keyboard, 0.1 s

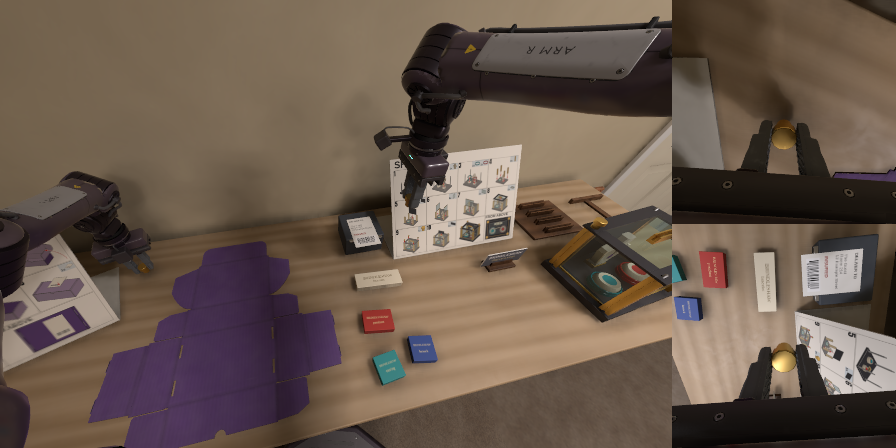R 169 363 433, 0 100 0, -20 0 98, 23. L -559 610 416, 0 100 0, 88 0 47, 23. Base. Head 3 46. Camera 639, 0 72 69, 100 0 0

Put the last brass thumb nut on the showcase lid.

R> x9 L> d12 r16 s4 q5 x9
